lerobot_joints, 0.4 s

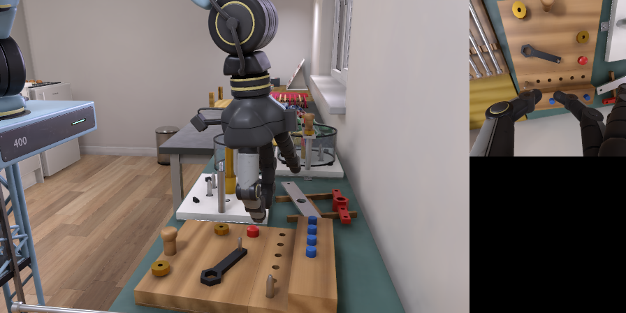R joints 25 31 13 112 -5 33 -89, 671 -130 158, 9 5 -99, 17 98 7, 21, tips 0 -23 176, 30 125 157, 0 21 178, -30 125 157. Torso joints 528. Camera 731 -689 406, -18 94 -29, 98 18 -1
{"j1.pos": 24.6, "j2.pos": 31.2, "j3.pos": 13.3, "j4.pos": 112.4, "j5.pos": -4.8, "j6.pos": 32.7, "j7.pos": -89.4, "grip.pos": 14, "thumb_x.pos": 0.0, "thumb_y.pos": -23.2, "thumb_z.pos": 175.8, "index_x.pos": 30.3, "index_y.pos": 124.8, "index_z.pos": 156.9, "middle_x.pos": 0.0, "middle_y.pos": 21.1, "middle_z.pos": 177.8, "ring_x.pos": -30.3, "ring_y.pos": 124.8, "ring_z.pos": 156.9, "t1.pos": 527.8}

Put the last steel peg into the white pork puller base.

{"j1.pos": 32.3, "j2.pos": 39.3, "j3.pos": 16.8, "j4.pos": 106.7, "j5.pos": -8.9, "j6.pos": 32.3, "j7.pos": -105.1, "grip.pos": 14, "thumb_x.pos": 0.0, "thumb_y.pos": -23.1, "thumb_z.pos": 175.9, "index_x.pos": 30.3, "index_y.pos": 124.7, "index_z.pos": 157.3, "middle_x.pos": 0.0, "middle_y.pos": 20.7, "middle_z.pos": 177.6, "ring_x.pos": -30.3, "ring_y.pos": 124.1, "ring_z.pos": 157.2, "t1.pos": 528.0}
